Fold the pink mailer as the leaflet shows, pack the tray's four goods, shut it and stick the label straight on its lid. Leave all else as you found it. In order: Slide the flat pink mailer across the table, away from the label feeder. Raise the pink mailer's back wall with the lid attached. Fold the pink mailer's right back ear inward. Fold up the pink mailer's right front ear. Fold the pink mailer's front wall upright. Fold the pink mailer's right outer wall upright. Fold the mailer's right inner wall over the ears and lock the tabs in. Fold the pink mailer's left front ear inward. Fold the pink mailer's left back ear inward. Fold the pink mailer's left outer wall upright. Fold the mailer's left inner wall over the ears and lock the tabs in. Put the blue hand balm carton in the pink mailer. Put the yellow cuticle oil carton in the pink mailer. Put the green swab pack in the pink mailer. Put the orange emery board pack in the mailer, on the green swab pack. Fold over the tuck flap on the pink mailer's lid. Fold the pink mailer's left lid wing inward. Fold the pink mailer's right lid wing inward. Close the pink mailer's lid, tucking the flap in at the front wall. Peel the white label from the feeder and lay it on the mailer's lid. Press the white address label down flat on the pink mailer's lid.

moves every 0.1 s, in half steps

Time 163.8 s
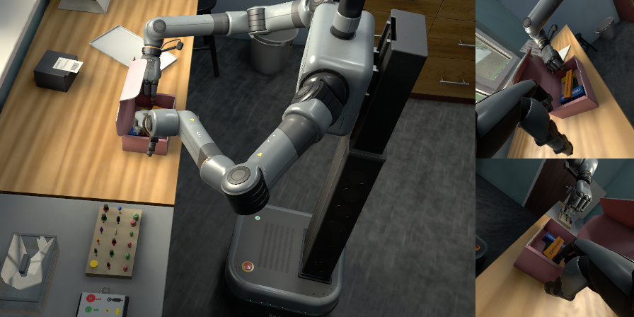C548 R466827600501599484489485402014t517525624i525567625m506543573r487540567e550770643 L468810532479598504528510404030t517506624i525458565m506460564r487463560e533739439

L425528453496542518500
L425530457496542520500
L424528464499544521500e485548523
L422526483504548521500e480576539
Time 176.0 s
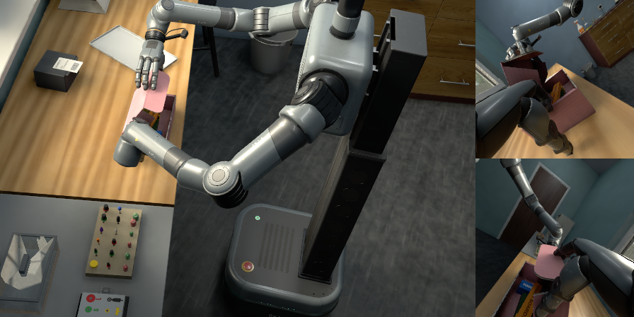C548 R470800585503585447485448416096t517487622i529606623m506610624r482607621e554772646 L465830546500593538498538407031t517506624i525458565m506459563r487463560e525760456

R524540503502486513500m500495501 L492498484510500497500
R522526500521494510500m500494501 L476488447489498496500
R522510495539506507500m500493502 L452480423468496498500e478442487
R521496494541514502500 L422490461468494507500e458456523
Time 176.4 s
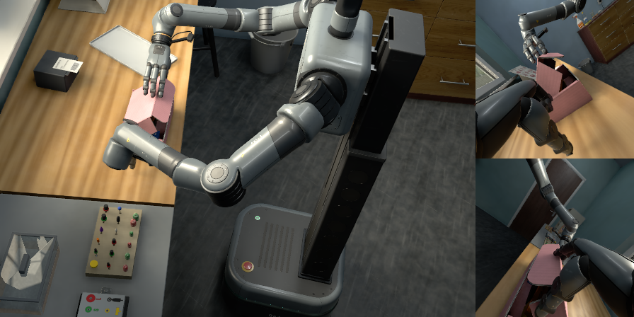C548 R475803585498593462489462408096t517488622i529604624m506608624r482607621e559773649 L457827535499596527501527404030t517506624i525458565m506460564r487463560e524756454

R516492496534516496500t500501500m500494502 L400506515477494516500e447492567
R510494497529516495500t499499499m500495501 L392514534480494519500e446498583
R510494497529514495500i500504498 L401510525481494516500
R511494495527514495500t500499500i501505498 L439504513488496511500
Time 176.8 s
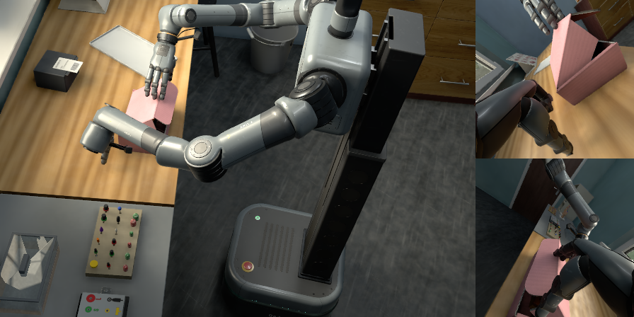C548 R477801585498599483477483404096t516487621i529604624m506606625r482607621e560769654 L436829539488598514502514401030t517506624i525458565m506460565r487463560e513754470

R511494495525512496500
R509496495519508497500e490482507
hold
R500502500504500498500i500504498m500498500
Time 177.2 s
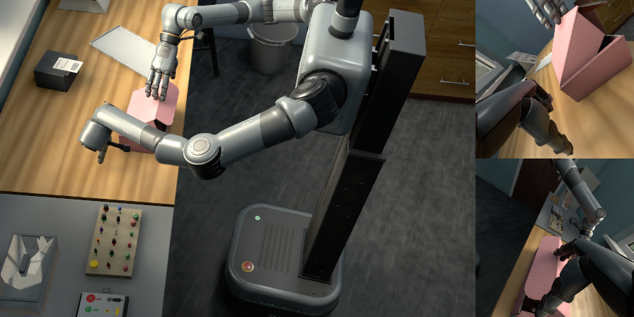C548 R479800584499600494472494404096t517487622i529606624m506605625r482607621e559766656 L435829539486598513502513401030t517506624i525458565m506460565r487463560e512753472

R500502500502500499500m500499500
R500502500
hold
Ri500504498m500501500 L500500500
Ri501505497
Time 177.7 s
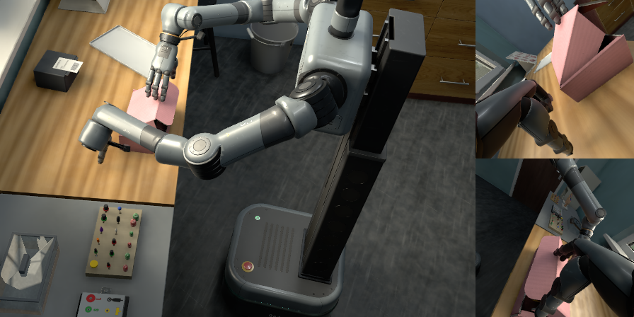C548 R479800584499600494472494404096t517487622i529606624m506605625r482607621e559766655 L435829539486598513502513401030t517506624i525458565m506460565r487463560e512753472

L501498502
Ri501505497 L503496501
Ri501505497m500501499 L504496500
Ri501505497
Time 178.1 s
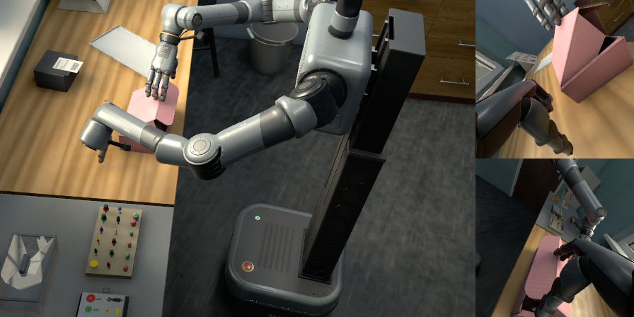C548 R479800585499600494472494404096t517487622i529607623m506606625r482607621e559766655 L436829540486598513502513401030t517506624i525458565m506460565r487463560e513753471

Ri501506497m500502500
hold
hold
R504500491496514493500t500505502i500501499m500498500r500498500 L500502513498502501500
R508500485493530486500t500511502i499493502m500492500r501492500 L500504527496504502500
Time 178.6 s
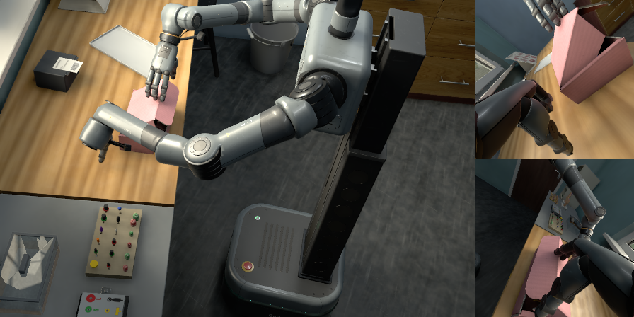C548 R479800584501600493468494405096t517488622i529607623m506607625r482606621e559766655 L436829540486598512502512401030t517506624i525458565m506460565r487463560e512753472

R510500484492536484500t500514502i499487502m500488500r501488500 L502504535496504500500
R509502487492536484500t500513500i499489501m500488500r501488500 L502504535496504500500
R507504487490536485500t500510499i499490499m500488500r501488500 L502504535
R504504487488536486500t500509499i499490499m500488500r501488500 L501506533497504499500
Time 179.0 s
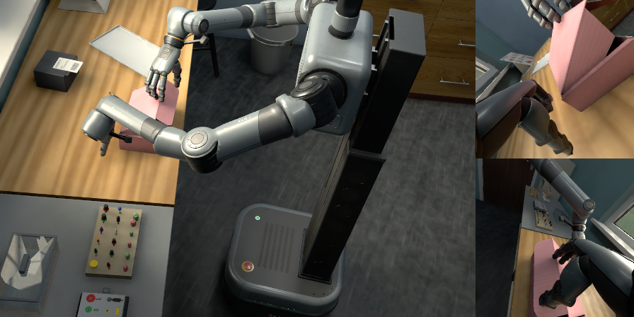C548 R481800580510598485443493418072t517505624i528594625m506593624r483591621e563769655 L436830548486599510499510400030t517506624i525458565m506460565r487463560e511754477

R503502487488538486500i499488500m500488500r501490500 L501506533496504500500
R503502487487538487500t500507500i500497500m500499500r500498500 L501504533496504500500
R502504486486536489500t501519499i500493501m500497500r500499500 L502504535496504502500
R499504485486534489500t502529495i499488499m500494499 L501506533496504502500
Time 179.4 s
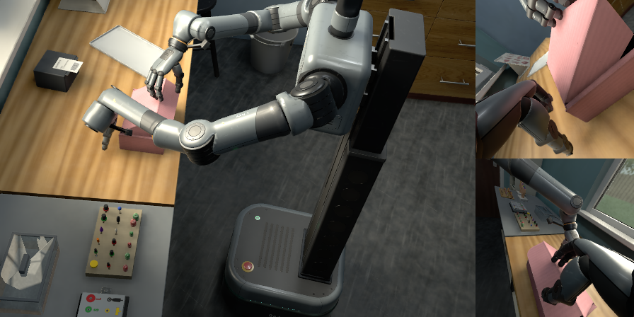C548 R482800576513595471422492438052t517516623i527584625m506586624r484583621e567774654 L436831555487599507495507400030t517506624i525458565m506460565r487463560e509754484

R495504487484536490500t502528493i499485498m500491498r500497500 L501504533496502500500
R495506487485538492500t499486502i500501500m500496501r500498500 L501504533496502500500
R493508490487530496500t498476504m500500501 L502504535496504500500
R488508495491520496500i501510501 L504504534
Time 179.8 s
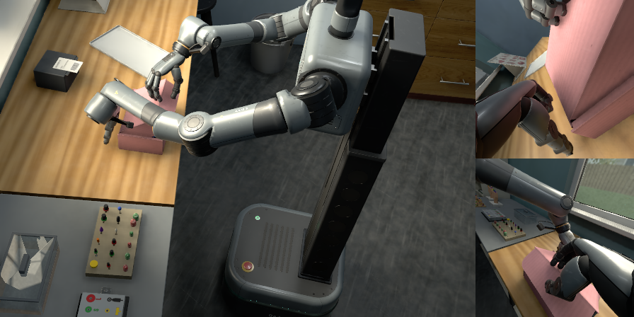C548 R480801573509590458409491460041t517521623i526577625m506580625r484581621e572780651 L437832562487599504493504400030t517506624i525458565m506460565r487463560e508754492

R478506496499506494500 L515504526498502501500e496494506
R472508494503496496500i500501500 L527504513498502501500
R486516498494506519500i500499500 L520502504
R505526506485520541500
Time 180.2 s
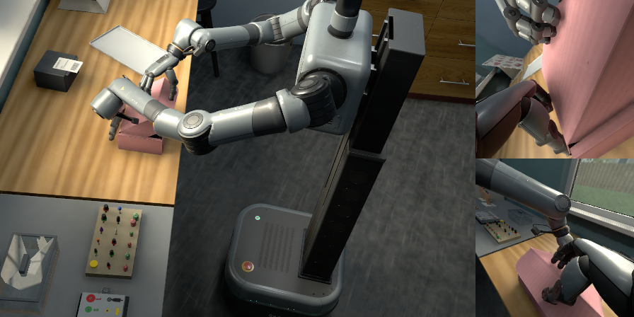C548 R475803572505589455407487465052t517513623i527581625m506580624r484581621e572781648 L440833566486599504492503400030t517506624i525458565m506460565r487463560e508753491

R508526512484522544500i500499500
R498524510489516532500
R485526505496508518500
R479524502500504509500
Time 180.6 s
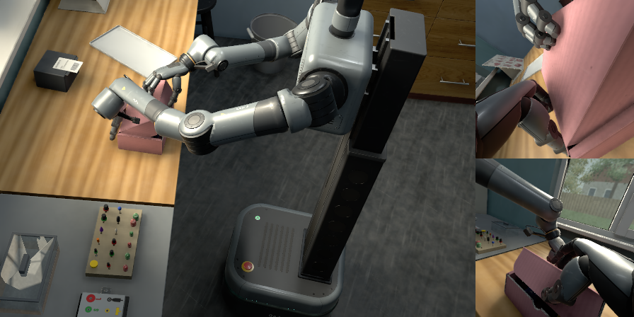C548 R474808574479583449410463478052t517512623i527581625m506581624r484581621e586789644 L441832566486599504492503400030t517506624i525458565m506460565r487463560e508753491

R480518501502500504500
R487512500504498498500t499501500
R494508501
hold
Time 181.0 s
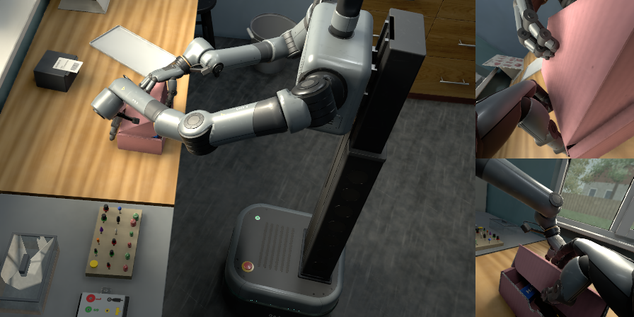C548 R472810574478584450410463477052t518512623i527581625m506581624r484581621e583789643 L441832566486599504492503400030t517506624i525458565m506460565r487463560e508753491

R498504501t498502500
hold
hold
hold
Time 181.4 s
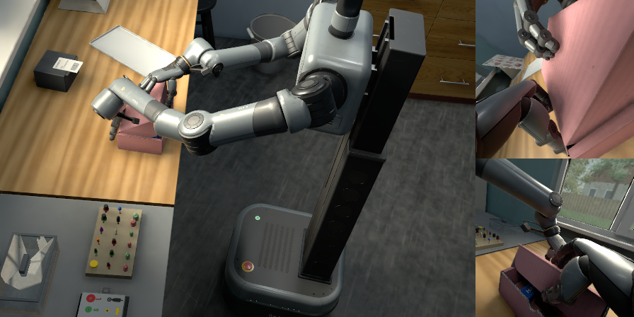C548 R471810574478584450410463477052t518512623i527581625m506581624r484581621e583789643 L441832566486599504492503400030t517506624i525458565m506460565r487463560e508753491

R485512496510496488500t497496500i501506500m500506500r499506500 L496500504500502500500
R471518492518492478500t497488500i501511500m500514500r499511500 L492500506
R476518492520492481500t498483500i501515500m500519500r499514500 L492500506500502500500
R494516492518494491500t499485499i501510500m500517499r499510500
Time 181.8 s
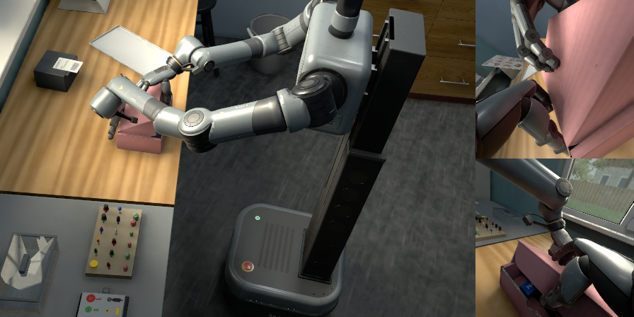C548 R468813573490590458408476470077t516499624i528592625m506594625r483592621e573786643 L439832567487599504491503400030t517506624i525458565m506460565r487463560e508753494

R509516491515498504500t500491499m500506500
R513516491511500508500t500498500i500499500m500499500r500501500
R509506495516494487500t501510502i500495501m500495501
R503494501525488465500t500513502 L496498497
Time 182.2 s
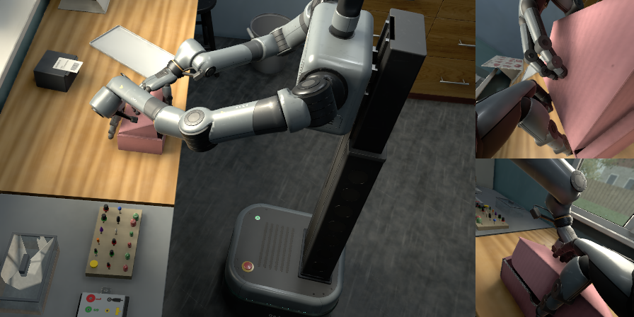C548 R470815572492594468408481465091t516492623i528598624m506601624r483598621e571785642 L440832567486599504490502401030t517506624i525458565m506460565r487463560e507753494

R506498504529492469500i499494501 L487480488
R512510501527496486500t500506501 L482456478
R513516500527498491500t500506501i499493501m500495500r500499500 L486442471
R510516497528498488500t500507501m500493501 L494444470501498497500
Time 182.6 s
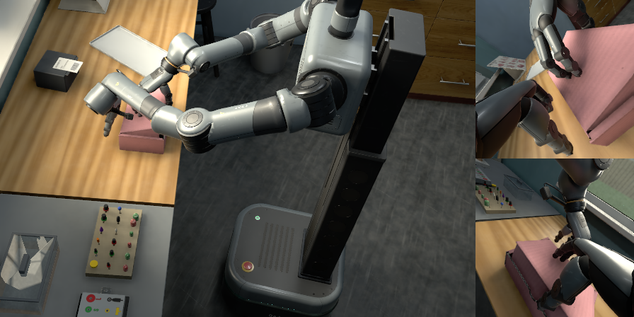C548 R471815573506599487408500460085t517498624i528597625m506602624r483596621e562780643 L437824563486599504491502400030t517506624i525458565m506460565r487463560e507750489

R500522496526496480500t500508501i499493501r500499500 L504454464500494496500
R496526497524496472500t499509501m500493501r500498500 L514462457499492494500
R498514496514500479500i500494501 L526468453500490491500e510472430
R504492500501500493500t500492499i501506500m500497501r500502500 L533468454501488488500
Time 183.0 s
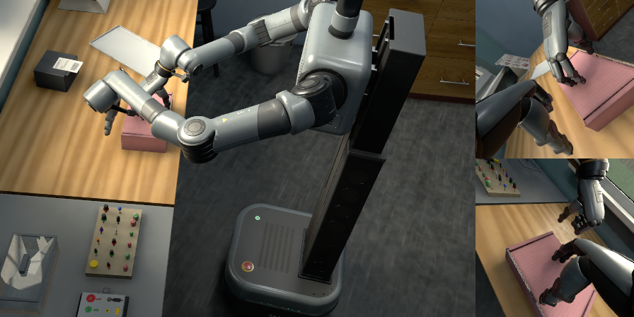C548 R471816572517599503410516460071t517507625i527590626m506598624r483595621e553777639 L440815554490599503497503400030t517506624i525458565m506460565r487463560e508745476

R513472525496484502500t500490498i501507499 L536464455501486488500
R514448554500466509500r500502500 L536464455499486489500
R514438563500460513500 L535464453500488491500
R512442555499464512500m500501500 L532468457500490491500
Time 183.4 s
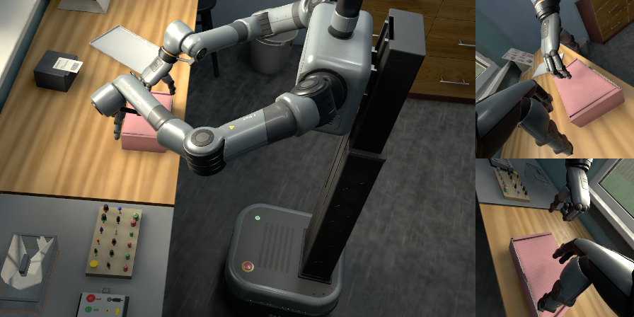C548 R473807582510599504419511443083t517497623i528597625m506596625r483597621e557773648 L448807544497600503507503400030t517506624i525458565m506460565r487463560e513739462

R507464532501478506500 L518480473501494493500
R501488511 L504494491
L500502500499500498500
R498502501499500498500
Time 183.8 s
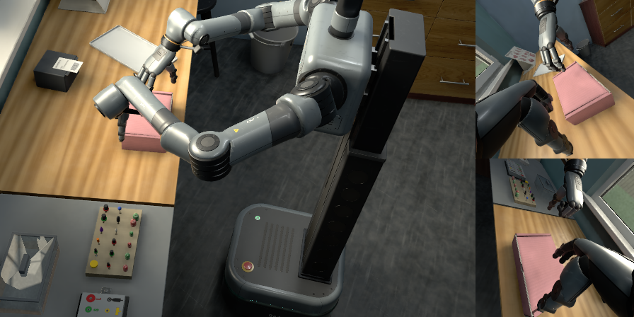C548 R474803586507600506424509435084t517497623i528597625m506597625r483597621e559770652 L450805541500600503510503401030t517506624i525458565m506460565r487463560e515737458

hold
L500498500
hold
hold
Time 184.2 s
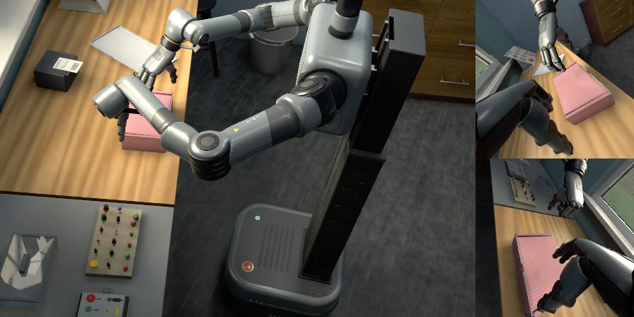C548 R474803586507600505424509435084t517497623i528597625m506597625r483597621e559770652 L450805541500600503510503401030t517506624i525458565m506460565r487463560e514737458

R502498499
R504496498
R506494499
hold
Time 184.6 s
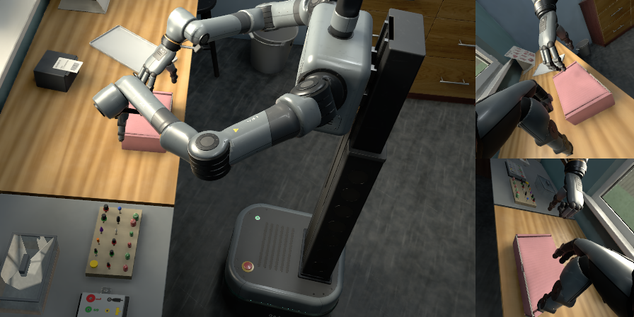C548 R475802586507600505424509435084t517497623i528597625m506597625r483597621e559770652 L450805541500600503510503401030t517506624i525458565m506460565r487463560e514737458

hold
hold
hold
Lt500501500i499505514m500500501
Lt500503499i499497542m500499504r500499501
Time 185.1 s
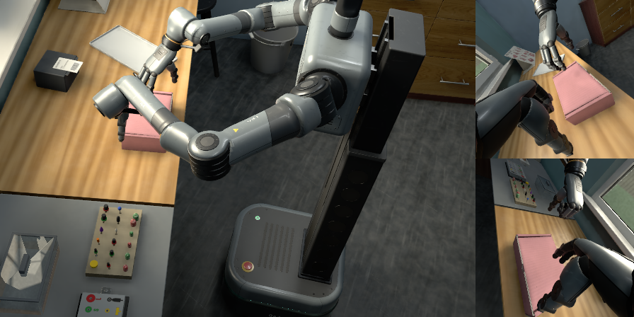C548 R475802586507600505424509435084t517497623i528597625m506597625r483597621e559770652 L450805541500600503510503401029t517506624i524463574m506460565r487463560e514737458

Lt500505498i502465557m500498507r500498504
Lt500506498i504439542m500499506r500498506
Li505441514m500498505r500498505
Lm500498504
